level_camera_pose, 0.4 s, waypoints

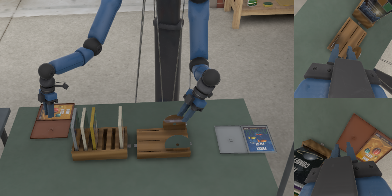R -502 1167 1344, -8 97 -21, -67 11 74, 24. L 138 1097 1229, -51 84 -16, -46 -12 88, 28. Base. Camera 1303, -1 63 78, 100 2 0
R375792586492597479433511574024 L534774557449584484454488588028 B500500500

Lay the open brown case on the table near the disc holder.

R370805602495600493469505595022
